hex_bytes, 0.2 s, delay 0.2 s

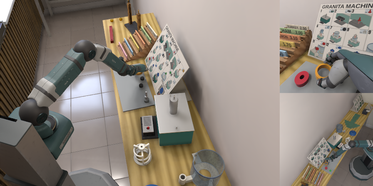R -73 1110 1217, -14 81 57, 97 0 25, 52, tips 15 15 124, 24 81 126, 6 82 125. Base. Camera 1954, -4 74 67, 100 6 0

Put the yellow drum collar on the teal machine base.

77384F5C77AB7EB8849E5800800800800800800800800800800800800
